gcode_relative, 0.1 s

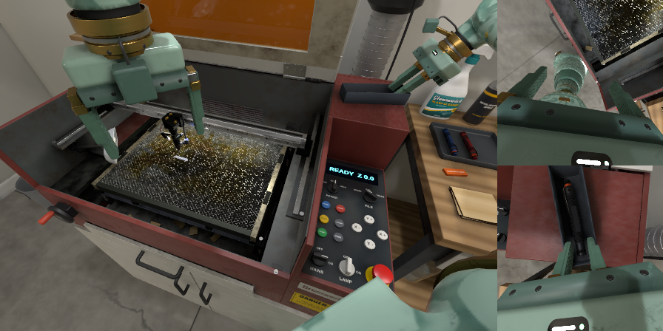R 469 -650 1092, 36 39 -85, 87 -47 15, 26. L 411 -25 1192, 0 0 -100, 0 -100 0, 110. Camera 131 -35 1394, 62 -30 -73, -43 -90 0

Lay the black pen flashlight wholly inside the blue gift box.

T1 G91 G1 X-1.9 Y-2.0 Z5.7 A0.0 B0.0 C0.0 S31.0
